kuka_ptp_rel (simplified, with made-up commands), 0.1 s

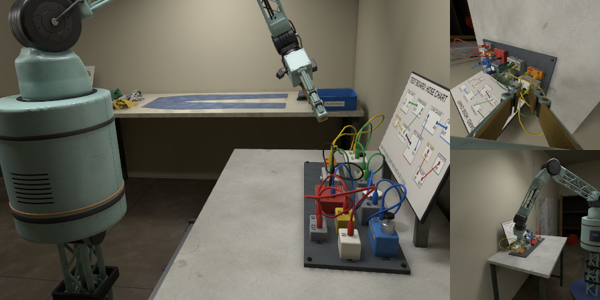R joints 41 60 89 -52 59 84, 489 -697 184, -59 -38 -71, 79 -7 -61, 23. Torso joints 348. Base. Camera -886 -612 501, 93 18 -31, 17 -98 -5

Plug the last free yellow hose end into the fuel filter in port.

PTP_REL {A1 -0.34, A2 -0.30, A3 1.00, A4 -1.56, A5 -0.12, A6 -2.37}
